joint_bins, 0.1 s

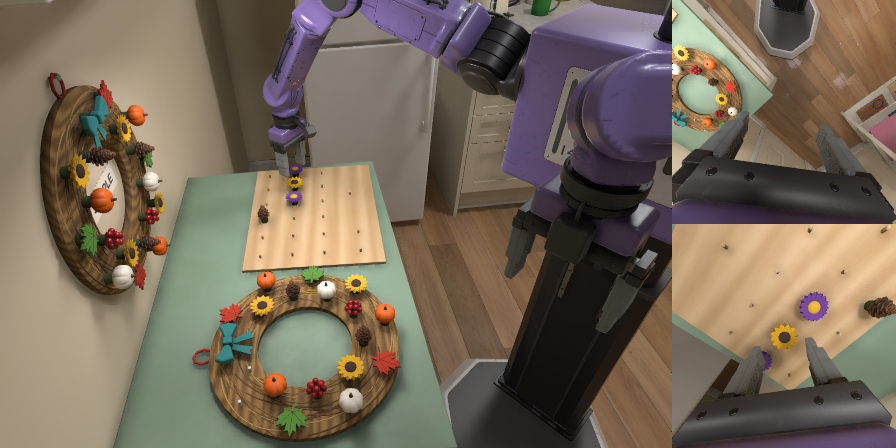R joints 140 56 -58 83 30 -41 -1, 187 -716 86, 0 0 -100, 97 23 0, 58. L joints 134 29 67 116 98 91 -133, 383 54 362, 0 0 -100, 0 100 0, 94. Torso joints 839. Base. Camera 769 146 738, -49 -59 -64, -74 67 -5

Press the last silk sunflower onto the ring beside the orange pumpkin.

120 135 137 123 125 132 129 158 128 127 128 128 128 128 128 255 128 128 128 128
